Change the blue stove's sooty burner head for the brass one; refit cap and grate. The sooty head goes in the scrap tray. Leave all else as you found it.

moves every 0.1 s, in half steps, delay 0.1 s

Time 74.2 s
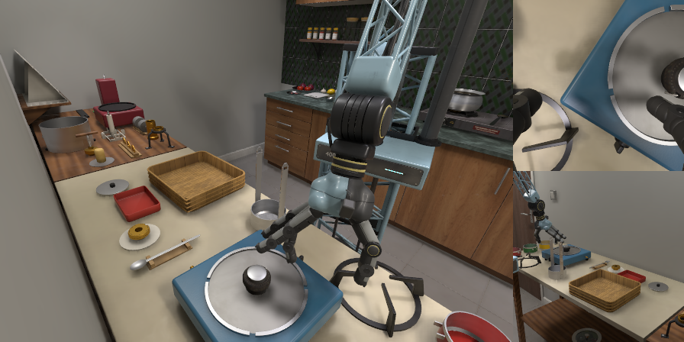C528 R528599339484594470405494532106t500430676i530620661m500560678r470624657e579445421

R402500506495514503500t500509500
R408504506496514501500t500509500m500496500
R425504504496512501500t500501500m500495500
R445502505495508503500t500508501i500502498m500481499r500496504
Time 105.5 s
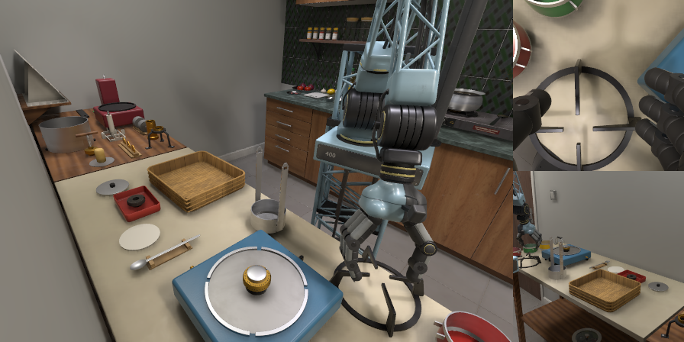C528 R563605341494594465401499515090t500440676i530553679m500553678r470553678e579442426

R525530500t500499500i500499500m500499500r500499500
R506520500500496498500t500501500
R502508500i500499500m500500499r500499500
Rt500511499i500495499m500495499r500495499
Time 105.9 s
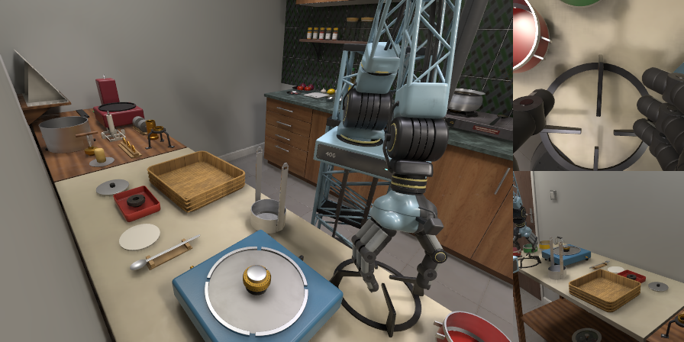C528 R569610341497594466400500510086t500442676i530551679m500551678r470551678e579444421

Rt500501500i500500499m500501500r500501500
Rt500502500i500500499m500500501r500500501
R499502498502502500500t500503500i500498500m500498500r500498500
R499504496t500507500i500493500m500493500r500493500
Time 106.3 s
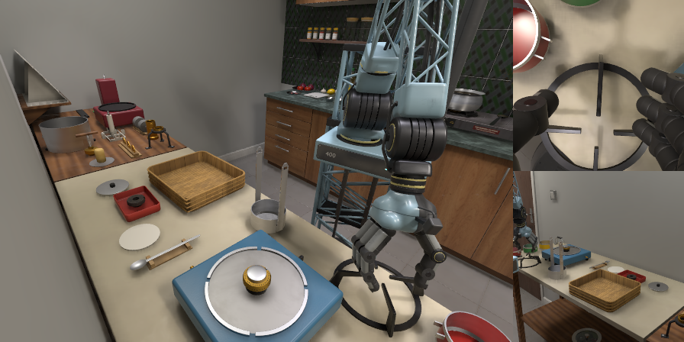C528 R569610341497594466400500510081t500447676i530550678m500550678r470550678e578444421

R501506494503502503500t500510500i500490501m500490500r500490500
R499506496t500512500i500489500m500489500r500489500
R499506496503502503500t500512500i500488500m500488500r500488500
R497506497t500512500i500488500m500488500r500488500
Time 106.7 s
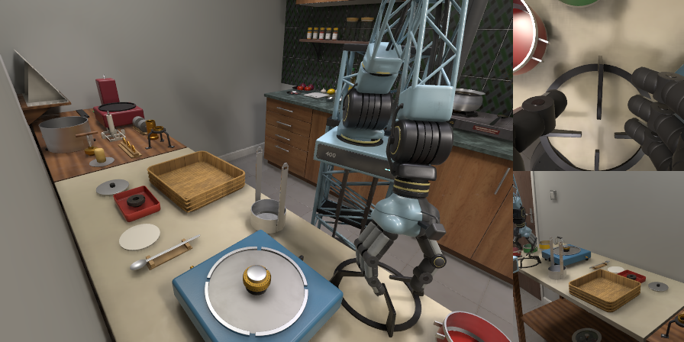C528 R569612340495595468401499511059t500457676i530539678m500540678r470540678e581445419

R501506496504500501500t500512500i500488500m500488500r500488500
R499506496503502503500t500512500i500488500m500488500r500488500
R499506496503502503500t500512500i500488500m500488500r500488500
R501504494t500512500i500495500m500495500r500494500
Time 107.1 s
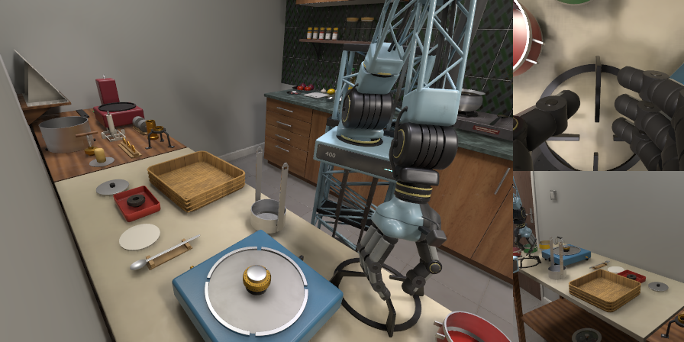C528 R569613339493595471401497512032t500470676i530525678m500525678r470525678e584446416

R499504496504502501500t500506500i500495500m500495500r500494500
R497506495i500499500m500499500r500499500e507506489
R501508496503502503500t500505498i500496499m500495499r500495499e507506489
R499506496503502503500t500502500i500499500m500499500r500498500e509506488
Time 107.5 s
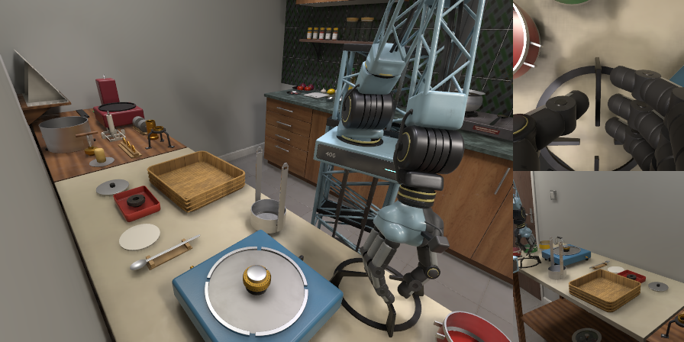C528 R569614338492596473401496513019t500478676i530520678m500520678r470519678e586447414

R499506496t500503499m500499499r500498499e511506488
R499506496504500501500t500506498i500497499m500497499r500497499e512506486
R499510496t500501500i500499500m500500501r500499500e510508486
R501514496501502502500t500499501m500500501r500501501e506508483
